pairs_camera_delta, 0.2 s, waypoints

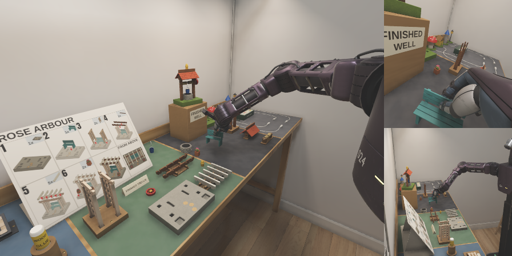R 115 22 957, -30 71 64, 54 -43 73, 0, tips 12 33 104, 19 43 105, 3 42 105, -8 35 47, -17 33 45. Base. Camera 471, -3 -93 -38

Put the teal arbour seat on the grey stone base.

position x=-1 y=-8 z=-5 rotation rx=-0.1 ry=-0.5 rz=-0.2 grip=+1 thumb thumb_x=+1 thumb_y=+17 thumb_z=-7 index index_x=-2 index_y=-10 index_z=-4 middle middle_x=+1 middle_y=-8 middle_z=-4 ring ring_x=+0 ring_y=-1 ring_z=+0 little little_x=+1 little_y=+0 little_z=+0 | base forward=+0 left=+0 turn_left=+0.0
